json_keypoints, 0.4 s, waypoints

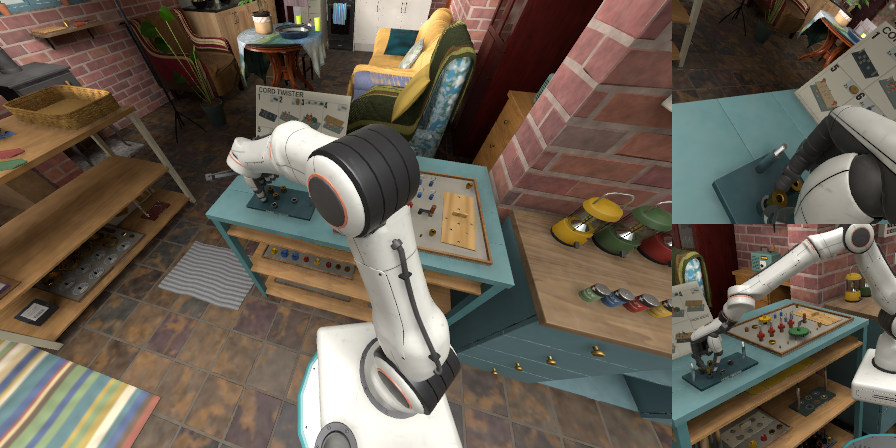R 656 363 60, 5 1 -100, 99 15 5, 6, tips 22 48 177, 22 86 178, 10 63 92, -15 59 81, -31 58 74. Base. Head -6 51. Camera 17 150 645, 62 -6 -78, -10 -100 0
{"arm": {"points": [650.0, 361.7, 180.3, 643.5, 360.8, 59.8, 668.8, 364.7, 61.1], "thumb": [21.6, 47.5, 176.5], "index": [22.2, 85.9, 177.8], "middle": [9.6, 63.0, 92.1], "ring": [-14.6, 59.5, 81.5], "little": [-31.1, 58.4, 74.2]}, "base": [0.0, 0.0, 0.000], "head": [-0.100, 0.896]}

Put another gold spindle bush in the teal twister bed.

{"arm": {"points": [655.3, 363.4, 174.9, 647.4, 360.6, 54.8, 667.1, 363.7, 55.1], "thumb": [22.4, 54.0, 174.4], "index": [22.9, 80.2, 176.2], "middle": [9.5, 63.0, 92.0], "ring": [-14.8, 59.8, 81.1], "little": [-30.3, 58.8, 74.4]}, "head": [-0.101, 0.895]}
